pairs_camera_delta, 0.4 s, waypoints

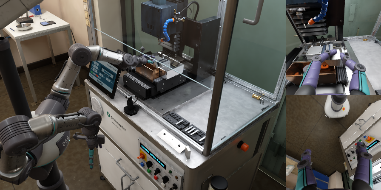R -171 218 941, 2 83 56, 11 -56 82, 83, tips 0 -50 96, 8 49 97, -8 49 97. L 51 -188 1344, 77 -17 62, 59 57 -57, 14, tips 0 16 95, 8 1 95, -8 -19 97. Camera 849, -2 -83 -56

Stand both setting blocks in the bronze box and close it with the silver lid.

R: position x=+0 y=+0 z=+0 index index_x=+0 index_y=+0 index_z=+0 middle middle_x=+0 middle_y=+0 middle_z=+0 | L: position x=-53 y=-35 z=+54 rotation rx=+0.0 ry=+0.7 rz=-0.1 grip=-14 thumb thumb_x=+0 thumb_y=-16 thumb_z=-7 index index_x=+0 index_y=+1 index_z=+0 middle middle_x=+0 middle_y=+21 middle_z=-8
